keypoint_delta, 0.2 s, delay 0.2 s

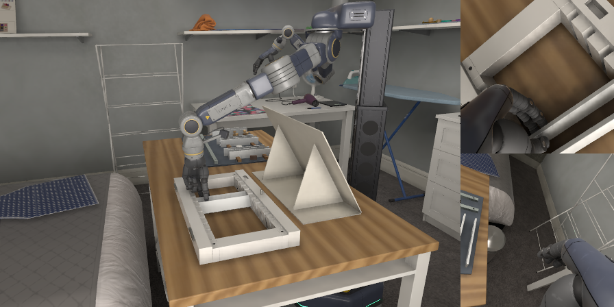R 190 163 1901, 0 100 0, -96 0 29, 96, tips 15 -12 123, 21 106 124, 4 106 125, -13 107 122, -28 104 102. L -86 459 959, 21 81 -54, 19 -58 -79, 7, tips 15 -36 125, 24 -59 125, 7 -58 125, -10 -43 56, -22 -42 51. Base. Camera 490, -1 31 95, 100 2 0

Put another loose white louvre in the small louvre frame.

R500500500 L500500500502496494499504506t500504500i500498500m500497500r500503506l500502505 B500500500
